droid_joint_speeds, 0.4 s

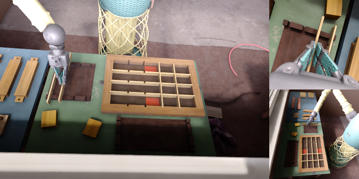R joints 149 56 8 124 77 42 71, 646 -442 67, 35 -7 -93, -21 -98 0, 6. Torso joints 650. Camera 1185 -270 836, -48 19 -86, 21 97 10

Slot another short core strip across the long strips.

[-0.03, -0.16, 0.17, 0.03, 0.13, 0.05, 0.10, 1.00, 0.000]
